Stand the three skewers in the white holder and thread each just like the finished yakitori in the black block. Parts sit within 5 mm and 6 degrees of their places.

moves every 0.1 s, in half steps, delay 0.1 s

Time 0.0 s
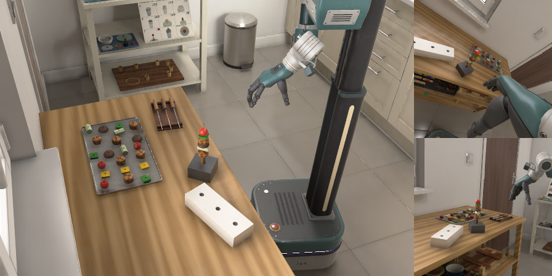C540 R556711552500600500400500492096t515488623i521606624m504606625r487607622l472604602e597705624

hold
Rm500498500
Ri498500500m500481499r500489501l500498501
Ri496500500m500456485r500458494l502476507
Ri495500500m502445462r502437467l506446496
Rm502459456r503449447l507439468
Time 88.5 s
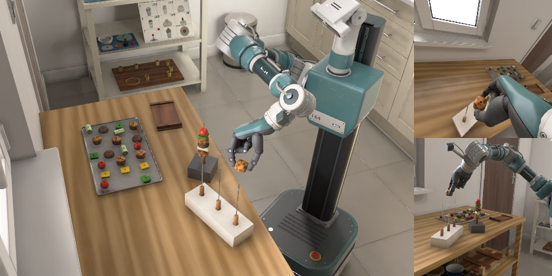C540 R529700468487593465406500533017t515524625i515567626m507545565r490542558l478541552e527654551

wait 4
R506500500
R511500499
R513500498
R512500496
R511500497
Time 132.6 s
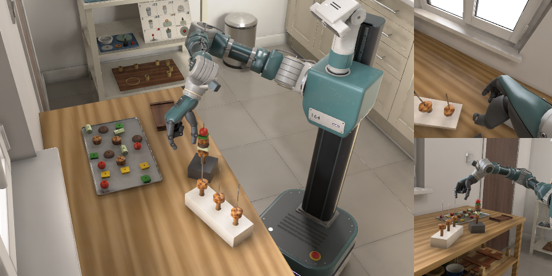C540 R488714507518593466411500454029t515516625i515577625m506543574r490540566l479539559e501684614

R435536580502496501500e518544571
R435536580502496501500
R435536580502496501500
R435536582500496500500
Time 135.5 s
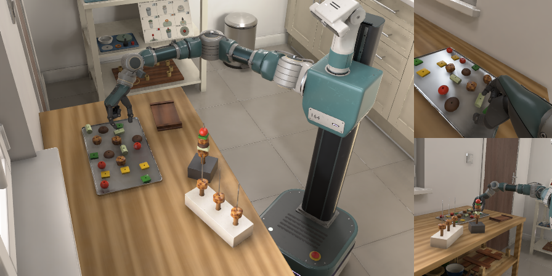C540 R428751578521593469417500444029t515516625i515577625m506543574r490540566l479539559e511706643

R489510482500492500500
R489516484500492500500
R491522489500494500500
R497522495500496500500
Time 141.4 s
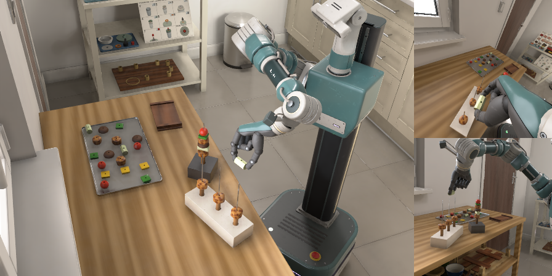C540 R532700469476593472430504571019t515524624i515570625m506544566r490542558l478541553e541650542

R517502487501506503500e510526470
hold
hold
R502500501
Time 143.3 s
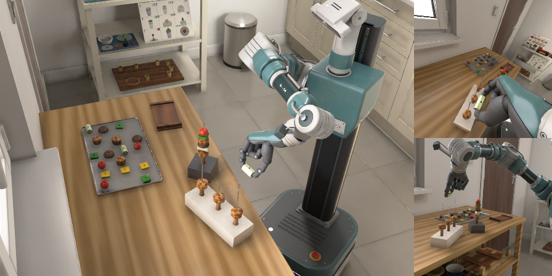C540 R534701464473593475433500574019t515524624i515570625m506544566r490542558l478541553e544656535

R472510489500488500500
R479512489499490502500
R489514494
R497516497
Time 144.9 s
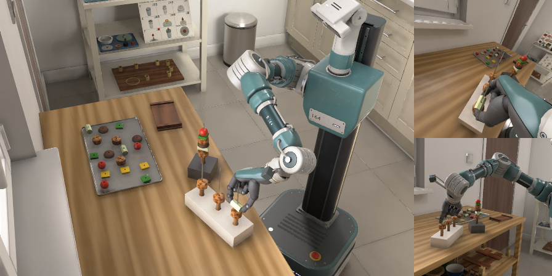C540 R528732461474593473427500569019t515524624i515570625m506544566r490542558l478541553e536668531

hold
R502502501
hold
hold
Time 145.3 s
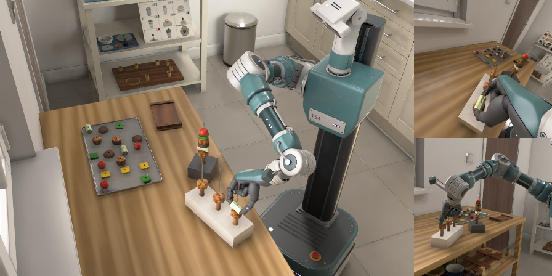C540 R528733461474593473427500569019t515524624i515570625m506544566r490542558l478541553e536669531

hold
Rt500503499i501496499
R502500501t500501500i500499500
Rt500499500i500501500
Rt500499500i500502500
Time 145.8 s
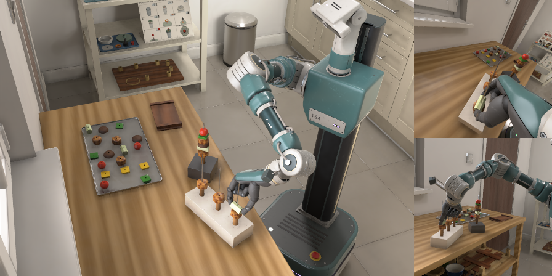C540 R528733461474593473427500569020t515523624i515571625m506544566r490542558l478541553e536669530

R502490501t500498500i500502500
R502478501t500497500i500503500
R502458501t500495500i500504500m500499503r500500502l500500502
R502440501m500499505r500498503l500499504
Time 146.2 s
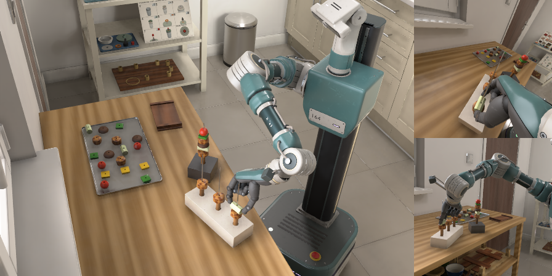C540 R528732461474593473427500569023t515521624i515573625m506544566r490542558l478541553e536669531

R502420501m500500506r500497504
R502412501m500500505r500498504e517464512
R502416501r500500502l500500502e520466511
R502430501m500500502r500500502e516474508
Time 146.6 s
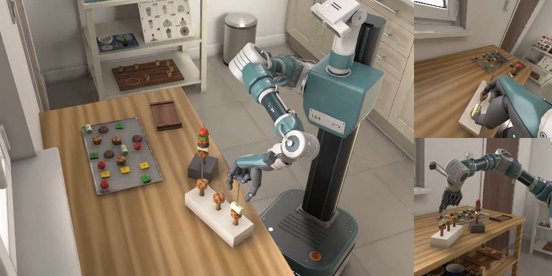C540 R528717461474593473427500569028t515517624i515576625m506544572r490539562l478540557e538662534

R502450501r500500502
R502468501r500500502l501500501
R502484501500502500500r500501502l501499501
hold
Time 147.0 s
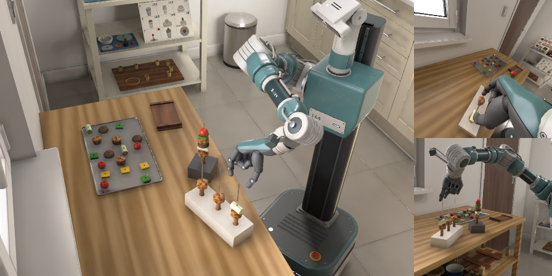C540 R528706461474593473427500568028t515517624i515577625m506543574r490539565l478540558e540658535

Rl500499501
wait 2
Rt500497501i500504501
Rt500488501i500514501
Rt500479500i500522500
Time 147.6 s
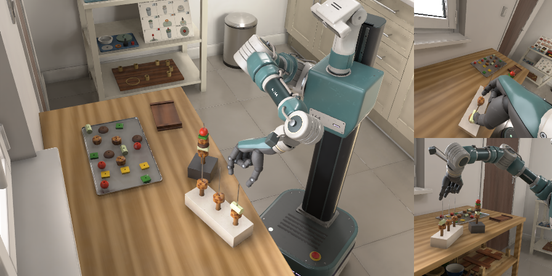C540 R528705461474593473428500569030t514516625i515578626m506543574r490540566l478539560e540658535

Rt501476498i501522498
Rt501482498i501515497
hold
hold
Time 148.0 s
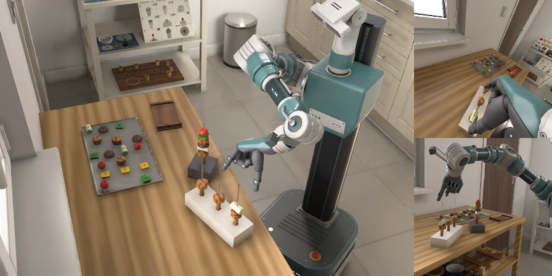C540 R528705461474593473428500569069t515490624i516604624m506544574r490540566l478539560e540658535

hold
R491494503499498502500t500507501i500497501
R475488506499498504500t500513501i500492501
R454484518498500506500t500514500i500489501
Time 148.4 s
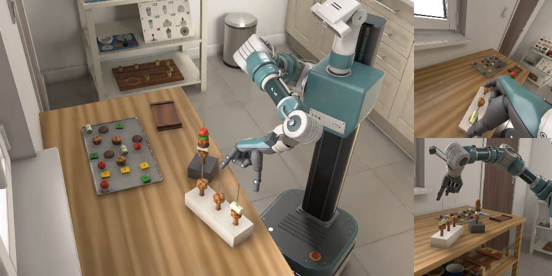C540 R526704461473592472427499568063t515495624i516602625m506544574r490540566l478539560e539658536

R437484530497500508500t499512495i499488500
R423490548498504506500t499512489i499487491e459488547
R420496562501506504500t501512484i500487485
R422504575502508501500t501510487i501489484
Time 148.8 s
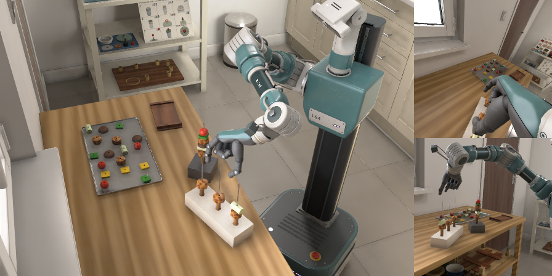C540 R513702468470591472428498570039t515510617i515585621m506544574r490540566l478539560e533656542

R424510582501510498500t500504493i500497493
R425514587501512496500t500502497i501497496e447502571
R427514585503512497500t500502499i501497498r500500499l500500499e455502571
R427514585503510497500t500501500i500499499r500500499l501500500e458506570
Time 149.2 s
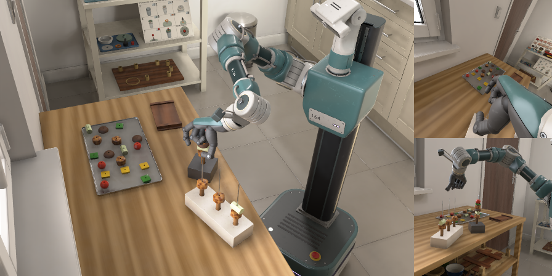C540 R496704485469592475433498574029t516517607i516577608m506544574r490540566l478539560e522655557

R425514585503510497500i500499500r499500500e459512571
R425512585501512496500r500500501e463516572
R427512585501512496500e466518569
R427512585503512497500e470520570
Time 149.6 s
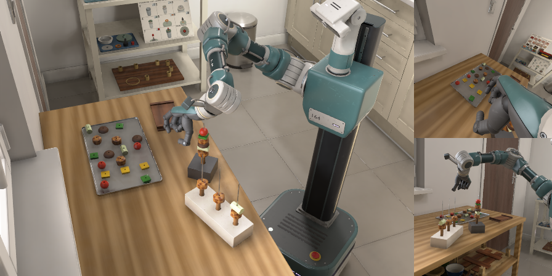C540 R480708503470593478439499579027t516518607i516576608m506544574r490540566l479539560e514657572

R427512585503512499500e473522567
R427514585501512498500e476524566
R425514585501510496500e479524563
R426518583501510498500e483526558
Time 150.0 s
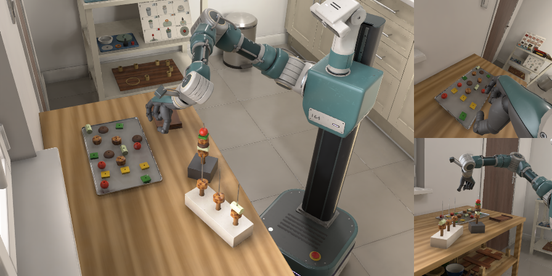C540 R464711520471594481445500584027t516518607i516576608m506544574r490540567l479539560e508661587

R425522580501510498500e485530552
R425532574502508501500e478544546
R423540567502506501500e476556540
R422550564499506502500e475564536
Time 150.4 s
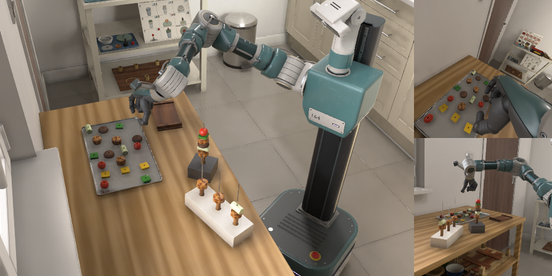C540 R448717536471594483450500587027t516518607i516576608m506544574r490540567l479539560e504668598

R422550563499506502500e479560531
R423550561499506504500e483556526
R423552561499506504500e485552518
R422554563499506502500e489552515
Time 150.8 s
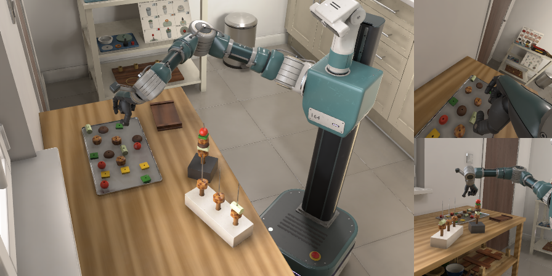C540 R431728549469594484454500589027t516518607i516576608m506544574r490540567l479539560e500680605

R422552563499506502500e489546507
R423550561e491536497
R423550561499504504500e490528486
R423552559501506504500
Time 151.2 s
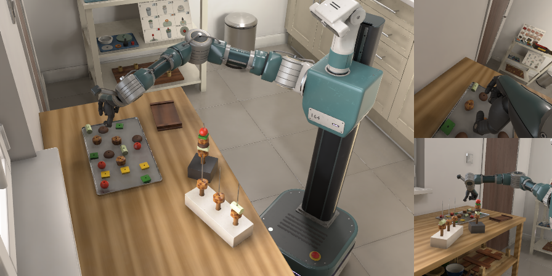C540 R414739562468594485458501591027t516518607i516576608m506544574r490540567l479539560e498689606

R429552554
R441548544499504502500
R457542534
R475530517499502502500
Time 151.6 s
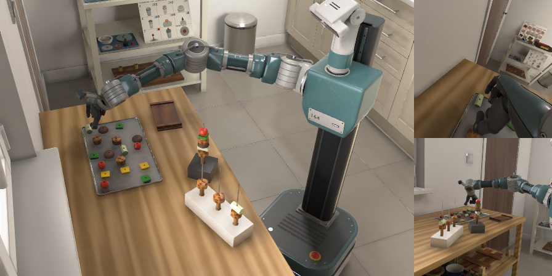C540 R399750573466593486461500592027t516518607i516576608m506544574r490540567l479539560e496695602

R491520508
R500506500
hold
hold
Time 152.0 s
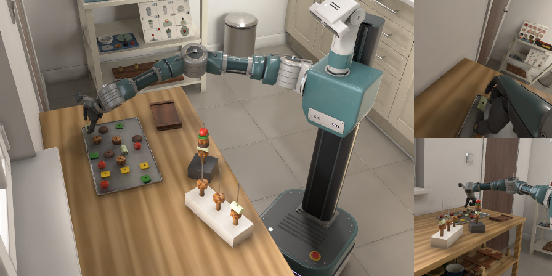C540 R396754575466593486462500592027t516518607i516576608m506544574r490540567l479539560e496698599

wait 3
R504496499
hold
hold
R504498499
hold
hold
R503502505500502500500
R503508509499504502500
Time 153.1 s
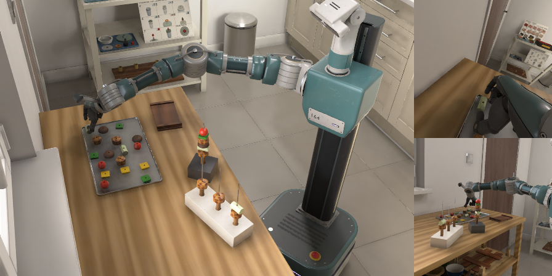C540 R396753575466593486462500592027t516518607i516576608m506544574r490540567l479539560e496698599

R501518511499506502500
R501526511500506500500
R503528505500504500500
R503524503
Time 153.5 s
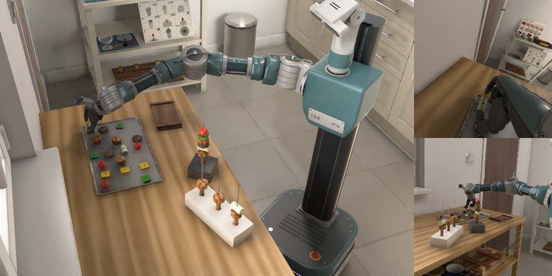C540 R396757577465593487465500594027t516518607i516576608m506544574r490540567l479539560e495700597

R506516502
R504508501
hold
hold
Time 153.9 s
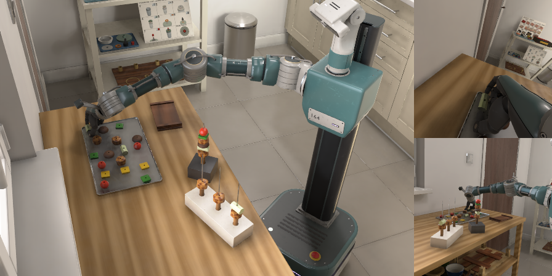C540 R396761577465593487466500594027t516518607i516576608m506544574r490540567l479539560e495702597

hold
R504498499t501505499i501495500
hold
R504498499i501495500
Ri500495500
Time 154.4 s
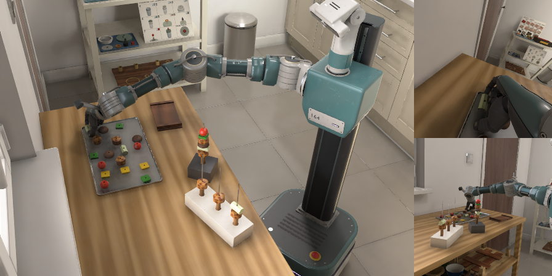C540 R396762577465593487466500594021t517522606i517572608m506544574r490540567l479539560e495702597

Rt500498500i500499499r500500499
Rt499500500i500498499m500500498r500500498l500501498
Rt500501500m500500497r500500497l500500497
Rt500504499i500497499m500500497r500500497
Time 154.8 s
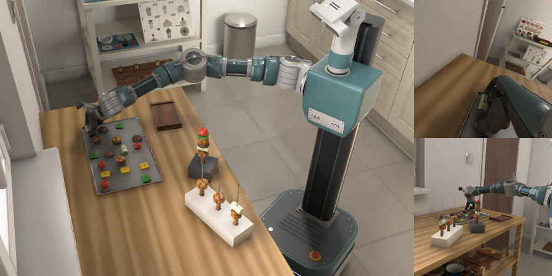C540 R396762577465593487466500594021t516521606i517570607m506544573r490540565l479539559e495702597

Rm500500497r500500497l500500497
R504496499i500496499m500500497r500500497
R504490501m500500497r500500497l501501498
R506480500m500500497l501501498
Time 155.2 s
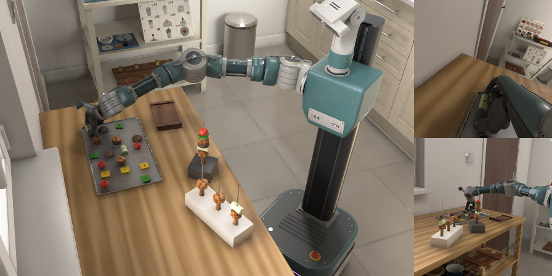C540 R396761577465593487466500594019t517523606i517569607m506544569r490540561l479539555e495702597

R512468496500498500500m500500497r500501498l500501498e502484507
R523458489500496500500m500501498
R542454474499492502500
R559452461499488502500r499501499
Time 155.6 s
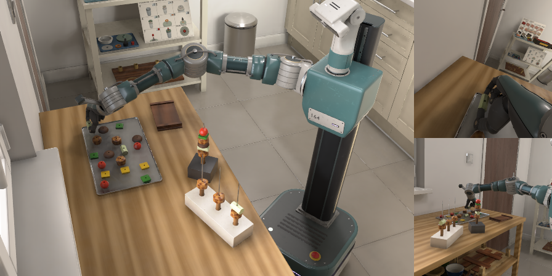C540 R399755575465593487464500593019t517523606i517569607m506544566r490541559l479540553e496698599

R574454449499486502500
R581456441499484502500
R587458436499482502500
R587458436500480500500
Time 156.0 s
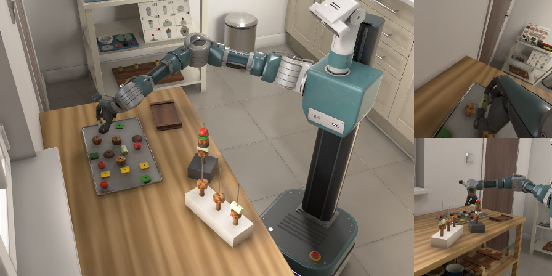C540 R414746564465592483454499589019t517523606i517569607m506545565r490541558l478541553e498694610

R589458437498480499500
R587460436498482499500
R587460436498482499500
R587460436500482500500e502482494
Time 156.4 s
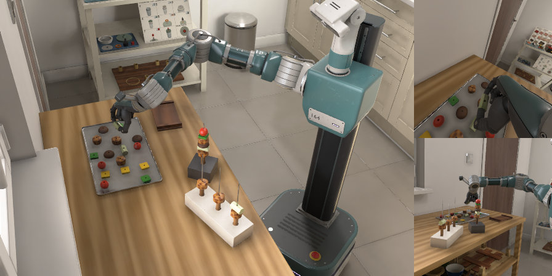C540 R432738551467592477443499582019t517523606i517569607m506545565r490541558l478541553e499692614

R587458436499480502500e501478490
R587458434499480502500e501474484
R587460436498482499500e501472477
R587460436498482499500e501470471
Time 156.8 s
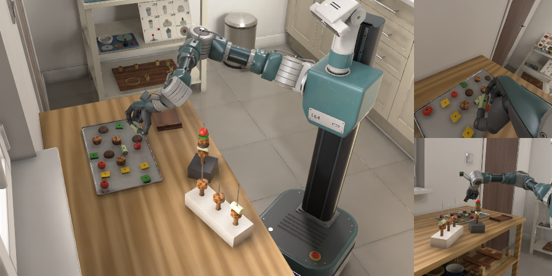C540 R449729537469591473432499573019t517523606i517569607m506545565r490541558l478541553e499688612

R586458438498482499500e501472471
R586458438499482502500e501472465
R587460436500482500500e503470459
R587460436498480499500e506466456
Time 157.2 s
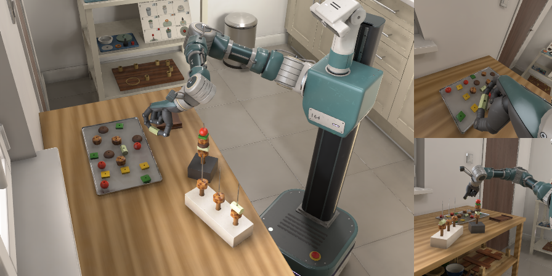C540 R467721524472591469423499564019t517523606i517569607m506545565r490541558l478541553e500681606

R587458436498480499500
R586458438497482501500
R587458436499482502500
R587460436500480500500e515466444
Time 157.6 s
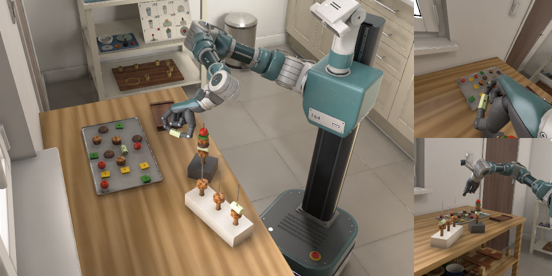C540 R487712509477590464414499552019t517523606i517569607m506545565r490541558l478541553e502673593

R587462436498480499500e521460444
R585464436498480499500e527456444
R582474431501478498500e527466439
R577484427503476497500e525478437
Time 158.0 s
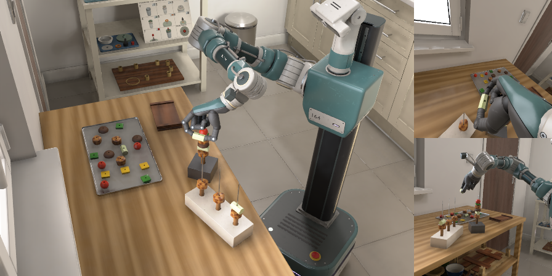C540 R502705498482590461409499541019t517523606i517569607m506545565r490541558l478541553e506666584

R568498428506474496500e521490437
R558506435508476496500e519496443
R542508451505480497500e514498458
R530506468503488499500e509500473
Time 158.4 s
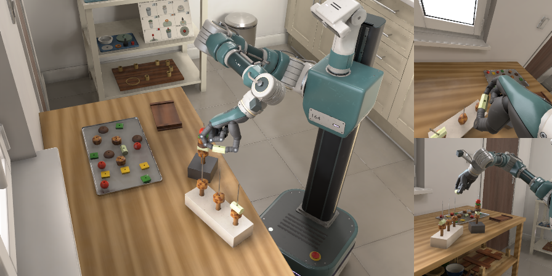C540 R516705483490592463403500524019t517523606i517569607m506545565r490541558l478541553e511662570

R515502486501494498500e503502486
hold
R502498501
hold
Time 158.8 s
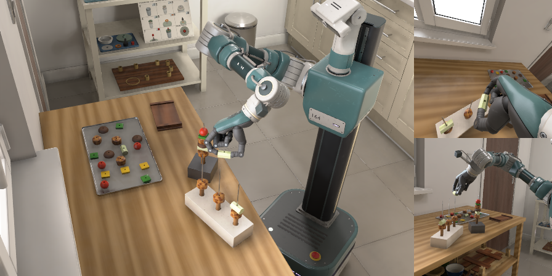C540 R518706481493593463402500520019t517523606i517569607m506545565r490541558l478541553e512662567

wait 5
R502500501
hold
hold
hold
R500500494
R498500487
R494502475
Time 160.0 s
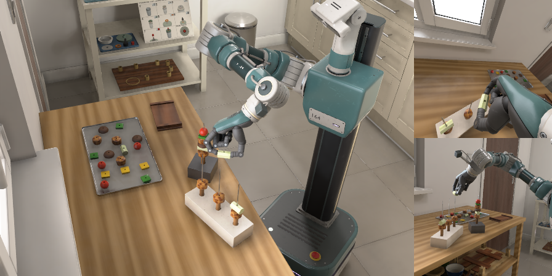C540 R518706480493593463402501520019t517523606i517569607m506545565r490541558l478541553e512663567

R492502468499500502500
R494506473
R497510484
R500514494
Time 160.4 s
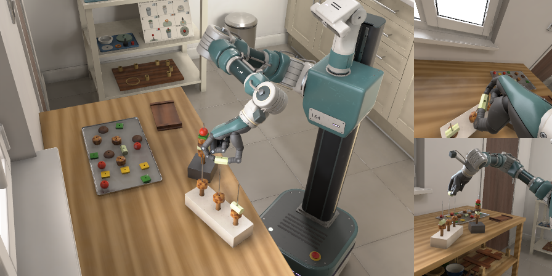C540 R516707474492593463402500520019t517523606i517569607m506545565r490541558l478541553e513664562

R503518499
R504528501
R502540501
R502556501e491520495
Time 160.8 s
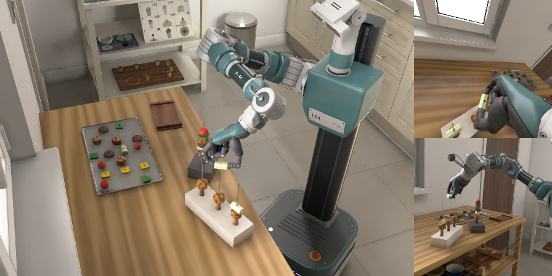C540 R516711474492593463402500520019t517523606i517569607m506545565r490541558l478541553e512666561

R504568501e490526492
R504574501e489532490
R504576501500498500500e489534490
R502566501e491530491
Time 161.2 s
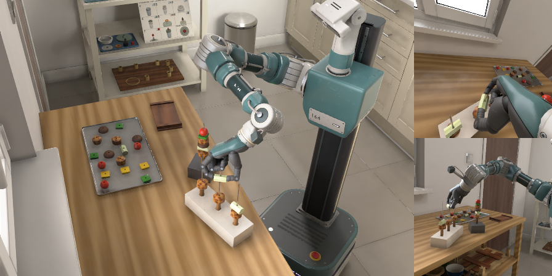C540 R516724474492593463402500521019t517523606i517569607m506545565r490541558l478541553e510671560

R504554501e492526491
R504534501
R504518501
R503506499
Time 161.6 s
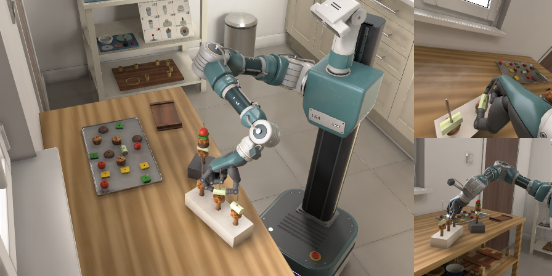C540 R515736474492593463402500520019t517523606i517569607m506545565r490541558l478541553e509676558

hold
hold
hold
Ri501498500
R502500501t501500500i500499500
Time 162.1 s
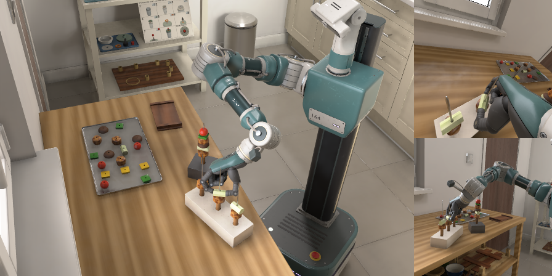C540 R515737474492593463402500520019t517523606i517569607m506545565r490541558l478541553e509676558

Rt500499500i500501500
R504498501t500498500i500502500
R504488501t499497500i500502500
R502474501t499497500i499503500
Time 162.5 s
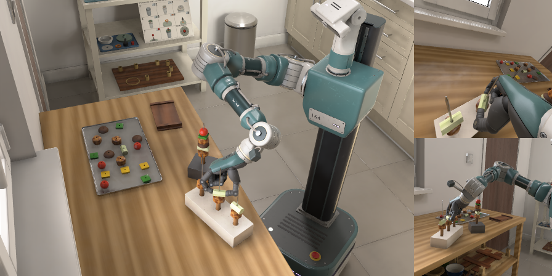C540 R515737474492593463402500520021t517522606i517571608m506545565r490541558l478541553e509676558

R502452501t499496500i499504499m500499503r500500502l500500502
R502432501i499504500m500499505r500499504l500499504e509470511
R502410501m500500506r500499504e513460513
R503402499m500500505r500499505l501499504e515460511
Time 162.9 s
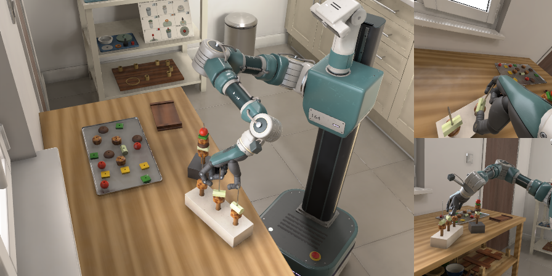C540 R515728474492593463402500520027t516518606i516575607m506544568r490541560l478540555e510673559

R503406499500502500500m500500504r500500502e516464510
R503420499r500500502e515470507
R502442501r500500502l500500501e511478506
R502464501
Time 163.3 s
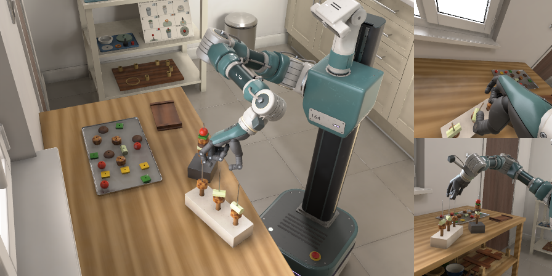C540 R516707474492592463402500520028t516518606i516576608m506544574r490540565l479539559e513664562

R502484501r500500501
hold
hold
hold
Rt501499501i500501502
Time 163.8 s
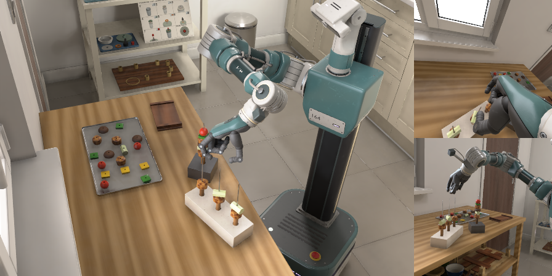C540 R515704474492593463402500520028t516517606i516576608m506544574r490540566l478539559e514663562

Rt502495508i499507510
Rt502486515i498518516
Rt498477515i499523513
Rt499477509i501517506
hold
